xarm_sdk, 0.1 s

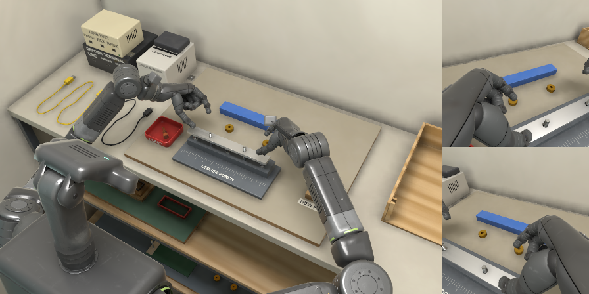R 586 -90 992, -7 63 -77, 98 18 6, 33, tips 15 14 124, 15 80 126, 6 44 73, -10 40 64, -22 40 56. L 583 113 991, -4 -64 -77, -99 12 -5, 32, tips 15 -14 124, 15 -79 126, 6 -43 73, -10 -40 65, -21 -39 58. Base. Camera -140 -473 1876, 55 40 -74, 53 -84 -6
right.set_servo_cartesian([586.4, -89.6, 991.8, 175.8, -39.3, 103.3])
right.set_gripper_position(288)
right.move_thumb(15.2, 14.2, 124.4)
right.move_index(15.0, 79.7, 125.8)
right.move_middle(5.9, 43.9, 72.7)
right.move_ring(-9.7, 40.4, 63.8)
right.move_little(-21.8, 39.7, 56.2)
left.set_servo_cartesian([583.2, 113.1, 990.9, -176.2, -39.8, -99.3])
left.set_gripper_position(286)
left.move_thumb(15.1, -14.0, 124.3)
left.move_index(15.2, -79.4, 125.6)
left.move_middle(6.0, -43.2, 72.9)
left.move_ring(-10.2, -40.0, 64.6)
left.move_little(-21.3, -39.0, 58.1)
base.move(0.0, 0.0, 0.0)

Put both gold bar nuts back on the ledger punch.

right.set_servo_cartesian([604.2, -79.9, 990.7, 174.4, -28.9, 112.6])
right.set_gripper_position(289)
right.move_thumb(15.2, 14.4, 124.4)
right.move_index(15.1, 79.9, 125.8)
right.move_middle(6.6, 44.0, 74.2)
right.move_ring(-9.8, 40.6, 65.3)
right.move_little(-20.5, 38.9, 58.8)
left.set_servo_cartesian([603.1, 103.2, 990.7, -175.2, -29.1, -107.9])
left.set_gripper_position(291)
left.move_thumb(15.1, -14.1, 124.3)
left.move_index(15.2, -79.5, 126.0)
left.move_middle(5.8, -43.1, 73.3)
left.move_ring(-10.2, -40.0, 66.2)
left.move_little(-21.3, -38.8, 59.5)
base.move(-0.2, 0.2, 0.0)
